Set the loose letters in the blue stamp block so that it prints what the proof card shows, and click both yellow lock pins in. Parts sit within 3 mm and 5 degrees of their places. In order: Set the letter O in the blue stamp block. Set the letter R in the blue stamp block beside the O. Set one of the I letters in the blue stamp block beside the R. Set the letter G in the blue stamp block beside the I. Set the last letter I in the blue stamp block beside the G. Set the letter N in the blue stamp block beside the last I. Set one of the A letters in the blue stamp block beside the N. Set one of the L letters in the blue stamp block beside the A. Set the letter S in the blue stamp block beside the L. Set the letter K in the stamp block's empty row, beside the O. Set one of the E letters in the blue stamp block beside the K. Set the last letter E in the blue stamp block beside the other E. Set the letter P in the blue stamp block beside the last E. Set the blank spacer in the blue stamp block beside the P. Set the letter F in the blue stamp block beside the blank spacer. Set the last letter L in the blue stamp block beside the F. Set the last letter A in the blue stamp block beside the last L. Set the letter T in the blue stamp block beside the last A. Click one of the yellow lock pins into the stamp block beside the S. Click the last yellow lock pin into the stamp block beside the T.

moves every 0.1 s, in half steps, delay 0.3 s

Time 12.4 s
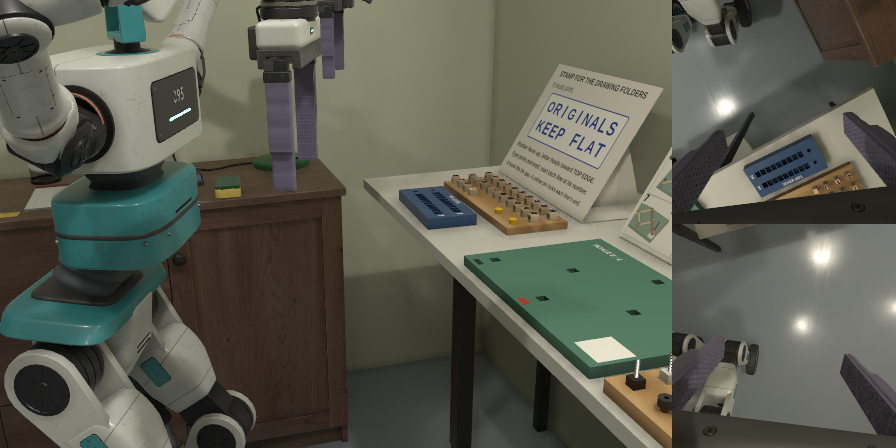C519 R487554456500600500485500401128e418504433 L498549637500600500515500599128e433497671

hold
B501500496
B505500487
B510500474
R502502498 B515499461
R500502498 L504500498 B519499450
L502500496 B522499440
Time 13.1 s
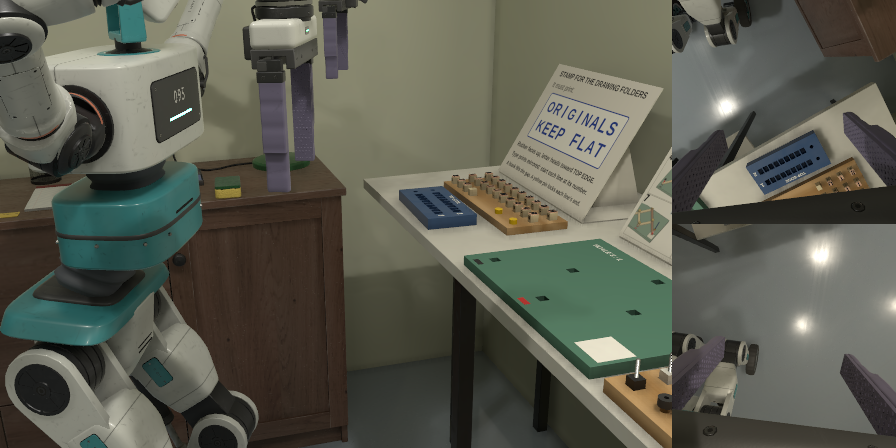C519 R486553454500600500483500402128e417504433 L502549634500600500517500598128e436497670

R500500498 B525499433
B527498429
R500500498 B527498426
B527498426
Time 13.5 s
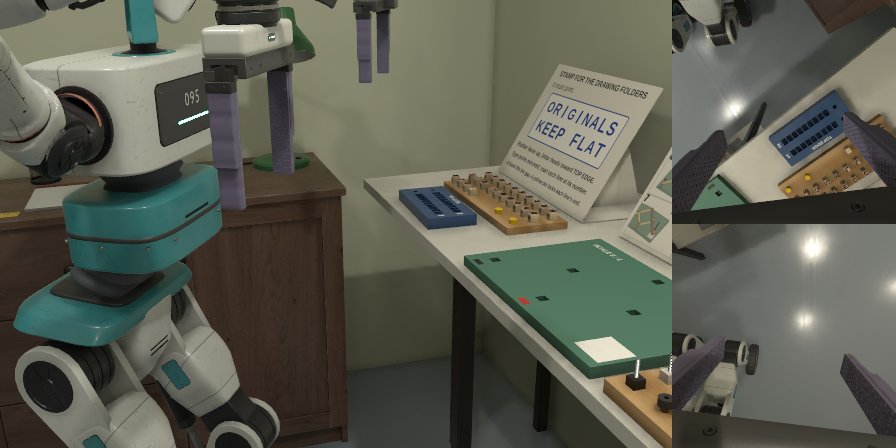C519 R474554436500600500464500407128e402504429 L525549610500600500536500593128e468496657

B527498428
B525498433
B522499441
B518499450
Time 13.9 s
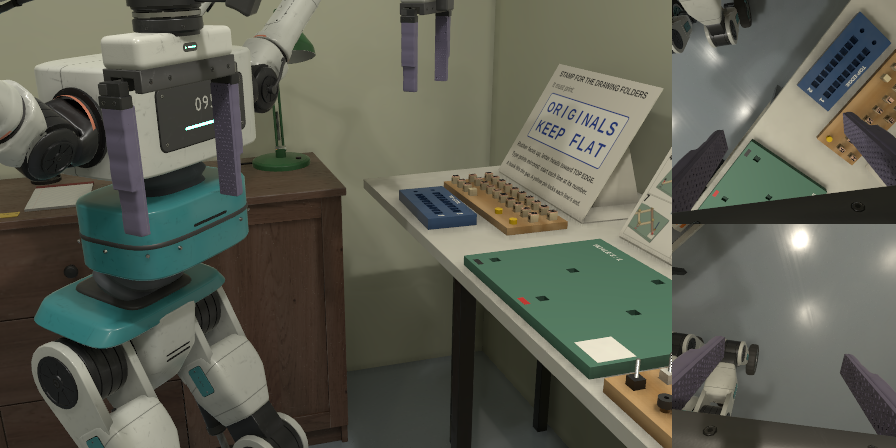C519 R459553420500600500446500416128e389504428 L543549581500600500554500584128e493496641

B514499460
R500500502 B510500472
L500500502 B506500486
R504498502 L500500504
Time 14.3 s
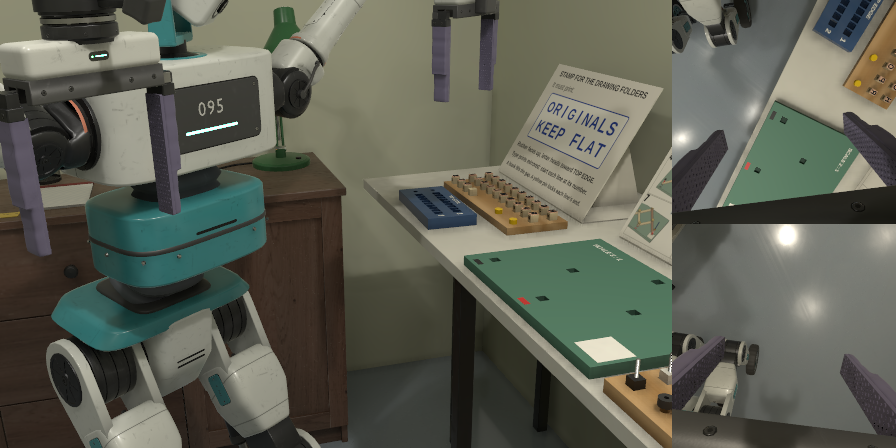C519 R442554408500600500432500427128e372504429 L555549551500600500568500573128e520496616

R502498502
hold
L500500500
hold
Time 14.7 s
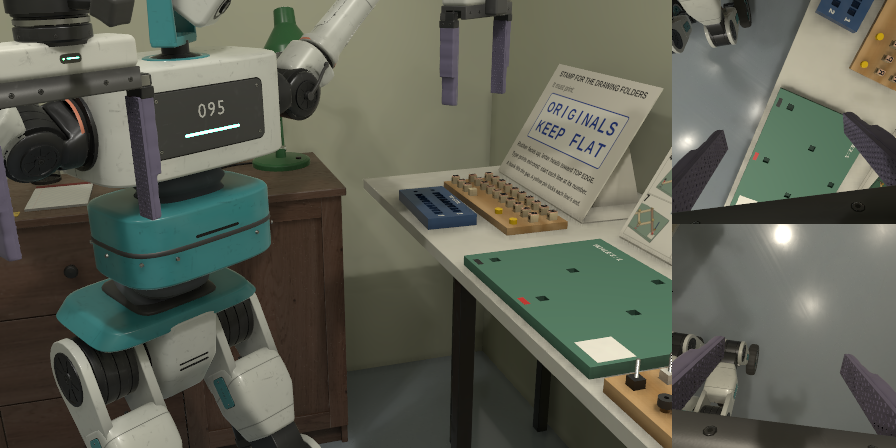C519 R440554407500600500430500429128e371504430 L556549547500600500570500571128e523496612

hold
L509512515500504500460
L518526531500508500460
L529540550500514500460
L538550564500518500460
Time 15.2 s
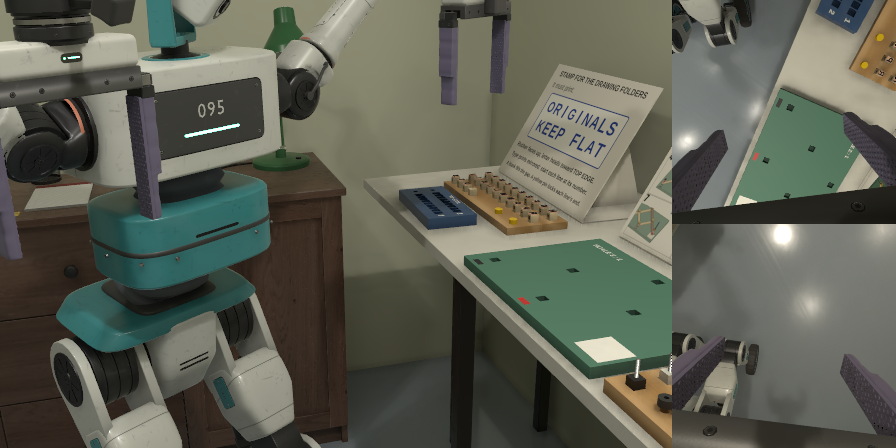C519 R440553407500600500430500429128e371504430 L556549547500600500570500571128e523497613

L543556567500518500460
L543556567502518500460e503554540
L541556567502518500460e488534535
L541554567502518498463e486532533
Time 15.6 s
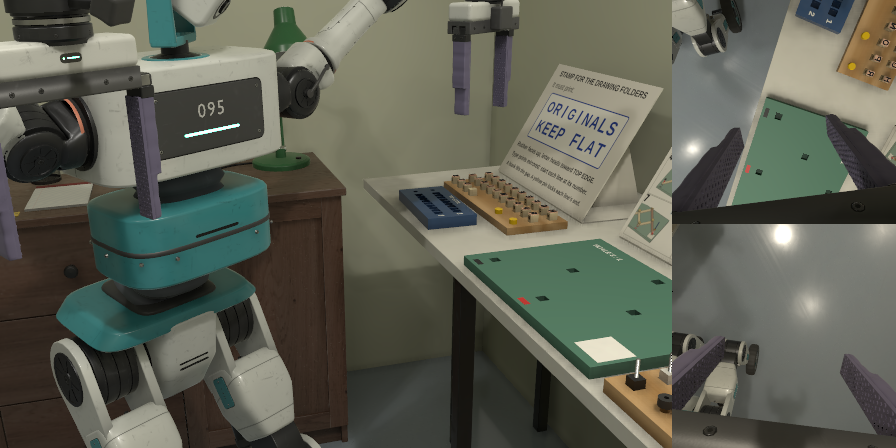C519 R440553407500600500430500429128e371504430 L563558559500600499578501563088e527511624

L543554569502520498500e490540531
L543556569502520498500e492540527
L543556569502518500500e487528523
L543554571502518500500
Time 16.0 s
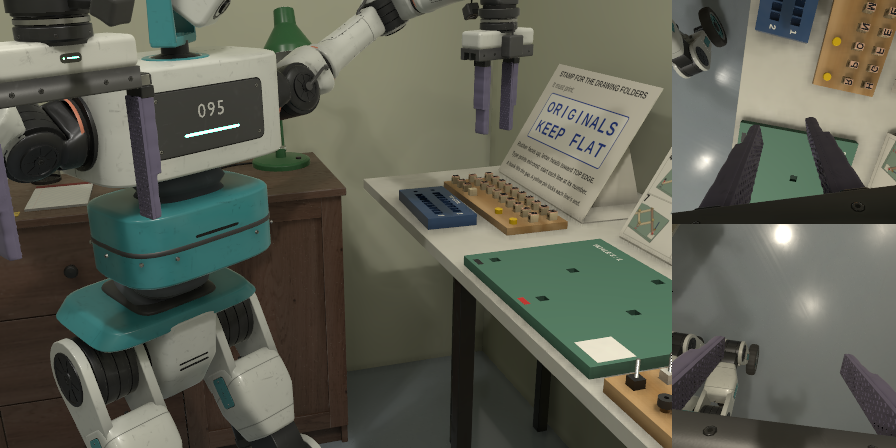C519 R440553407500600500430500429128e371504430 L571569572500600499585501553048e525518630

L543554571502518498500
L543554569502518498500
L541554569502518498500
L540554565502518498500
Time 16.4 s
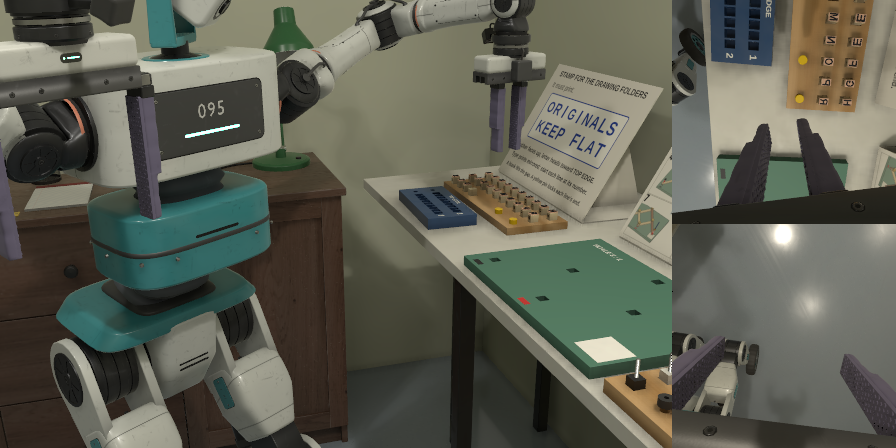C519 R440553407500600500430500429128e371504430 L580582587499600499592501539029e523525635

L534544554502514498500
L523532539500510500500
L511526519500506500500
L504524506502502498500
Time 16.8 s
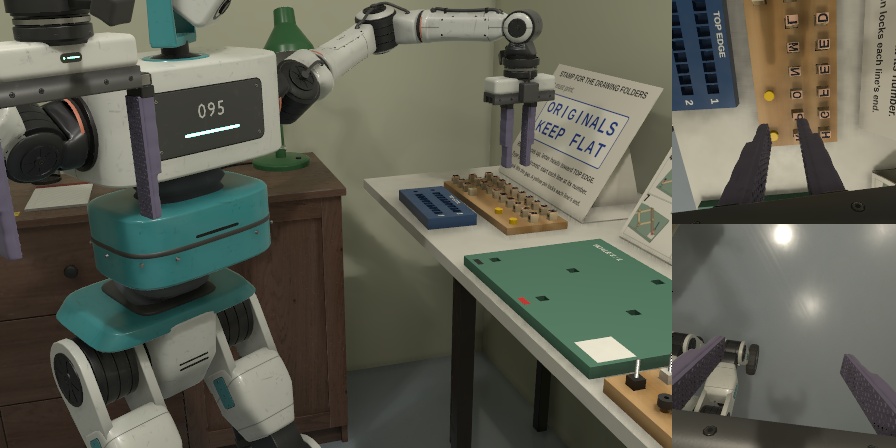C519 R440553407500600500430500429128e371504430 L589594602500600500597500526029e522527636

L500514500
hold
L500500500
hold
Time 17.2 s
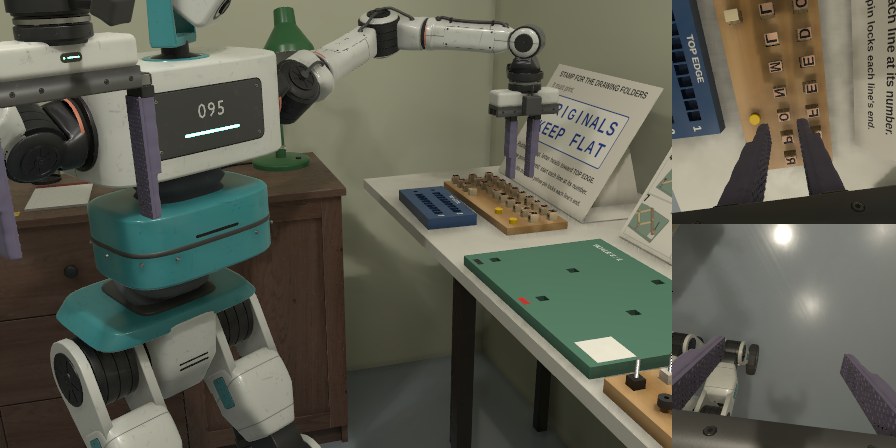C519 R440553407500600500430500429128e371504430 L592601607500600500598500521029e522529636

L500504500
L498522502
L498542504
L498550504
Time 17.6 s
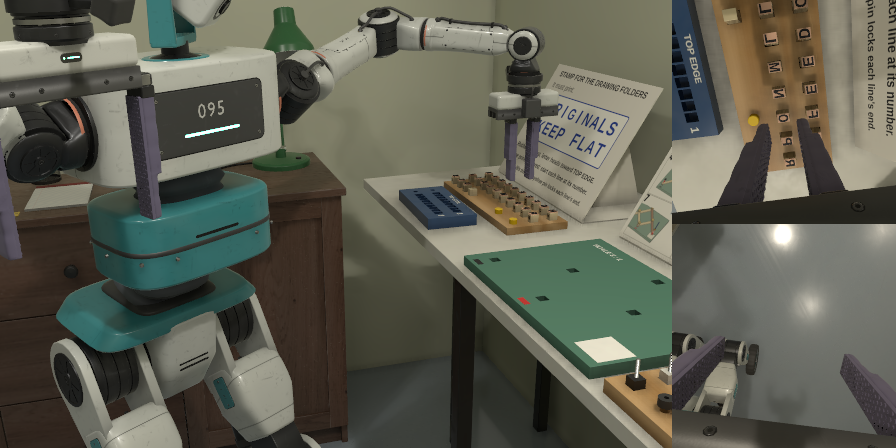C519 R440553407500600500430500429128e371504430 L592601607500600500598500521029e522529636

L498548502
L500542502
L500534500500498500500
L500522500
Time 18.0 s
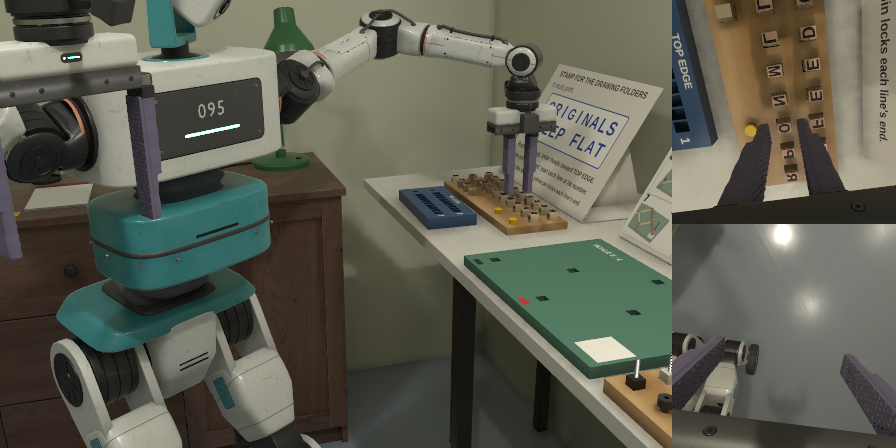C519 R440553407500600500430500429128e371504430 L591610608500600500598500521029e523529636

L500510500
hold
hold
L500500500500500500470
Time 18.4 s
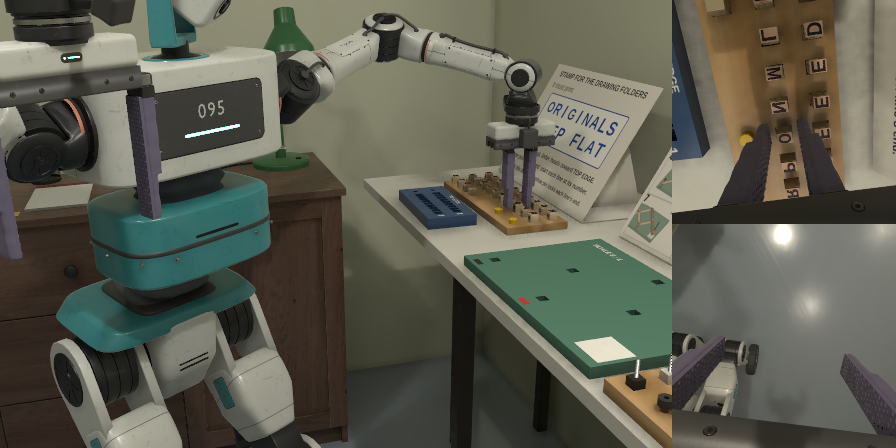C519 R440553407500600500430500429128e371504430 L591617608500600500598500522029e524531636

hold
hold
hold
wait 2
L500498500
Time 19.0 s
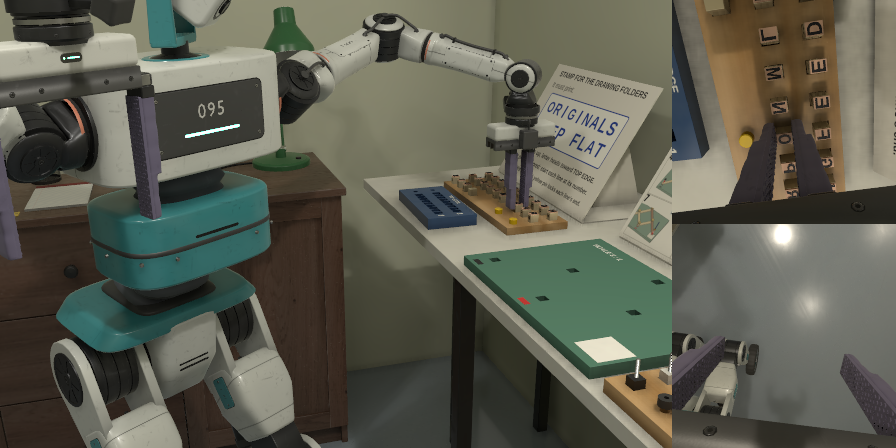C519 R440553407500600500430500429128e371504430 L591617608500600500598500522016e524531636

L500488500
L498474500
L492464501
L482460499
L460466497
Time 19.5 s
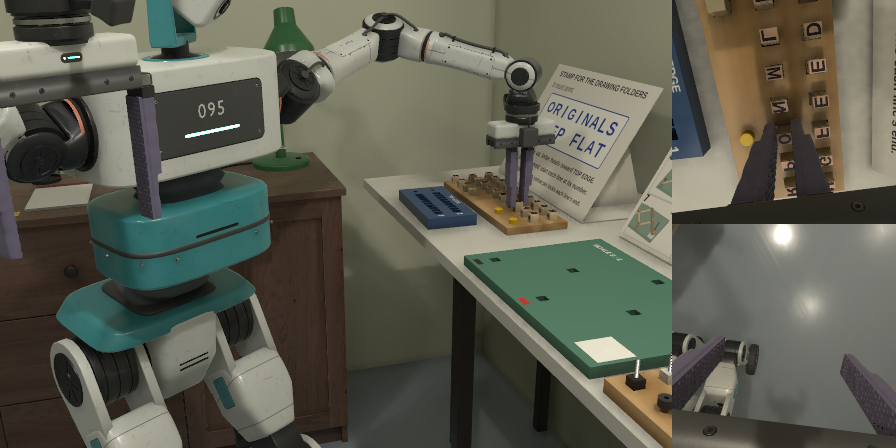C519 R440553407500600500430500429128e371504430 L591614608500600500598500522016e523530636

L438476496498502502500
L425488495
L421496493500502502500
L421500493
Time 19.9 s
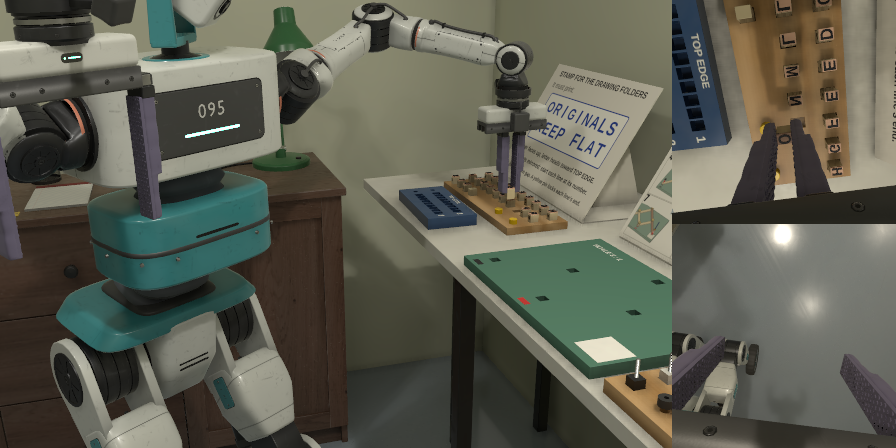C519 R440553407500600500430500429128e371504430 L585607608500600500598500522016e519526638

L424500495
L438500496498502500500
L454504497
L476510498
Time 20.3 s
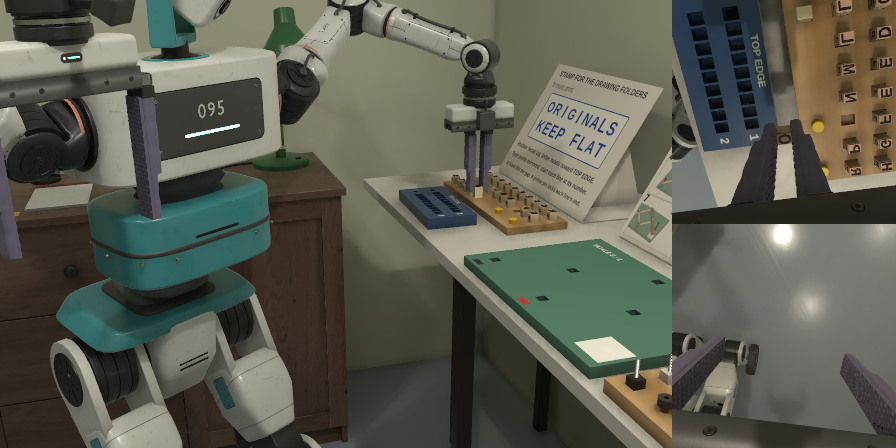C519 R440554407500600500430500429128e371504430 L568606606500600501598500520016e507517641

L492516501
L500512500
hold
hold
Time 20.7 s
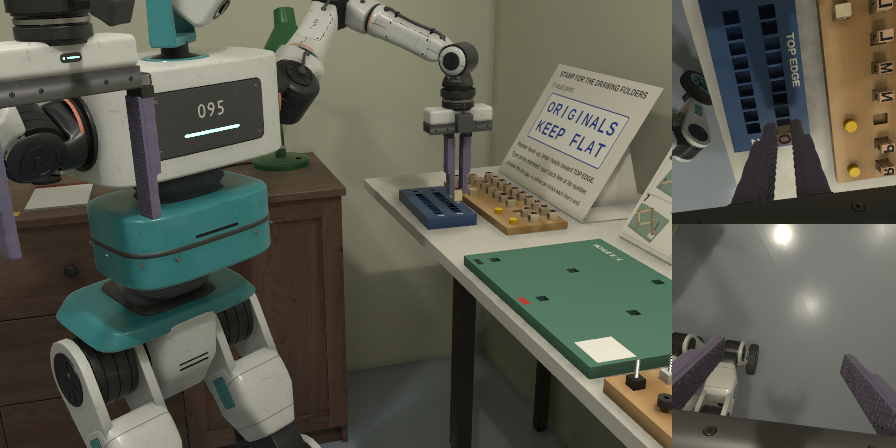C519 R440553407500600500430500429128e371504430 L559608606500600500598500519016e499514643

L500510500
L500522500502502502500
L500524500
L500520500500500500500
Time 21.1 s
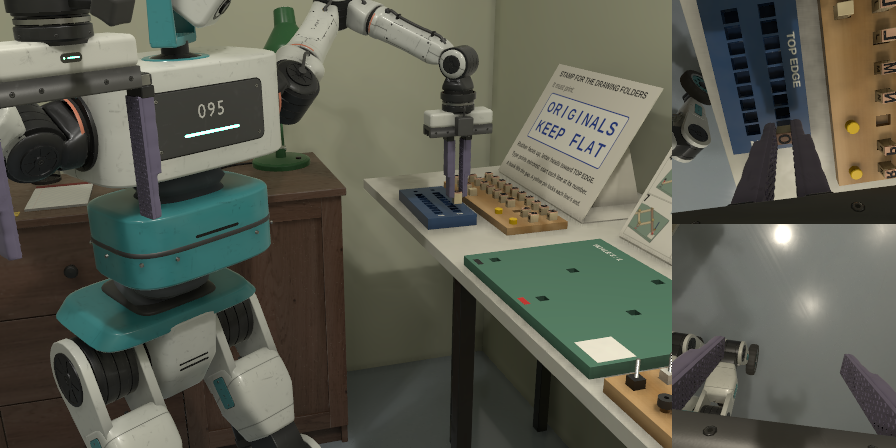C519 R440553407500600500430500429128e371504430 L559609606500600500598500519016e499514642

L500518500
L500518500
L500512500
hold
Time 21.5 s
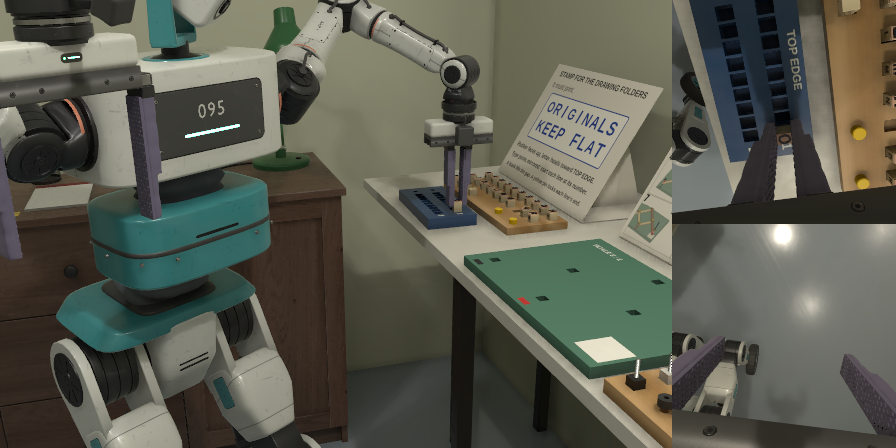C519 R440553407500600500430500429128e371504430 L559614606499600500598500519016e502516642

hold
L500500500500500500514
hold
hold
hold
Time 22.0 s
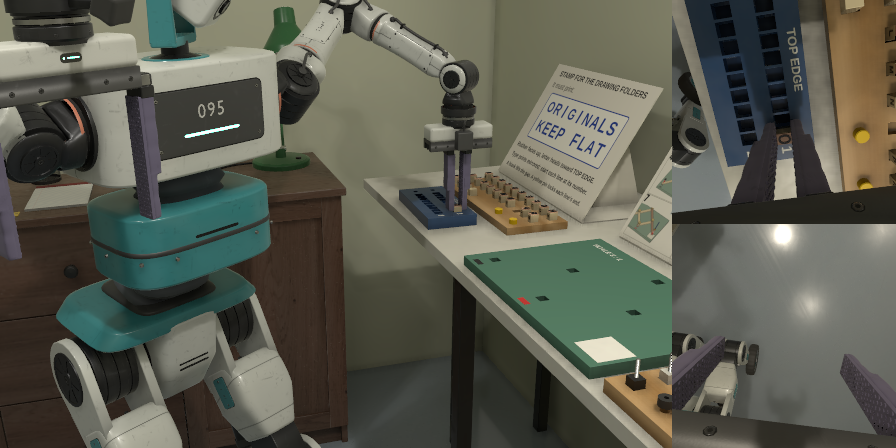C519 R440553407500600500430500429128e371504430 L559616606500600500598500519016e502516642

hold
hold
L504490500
L510472495
L529464488
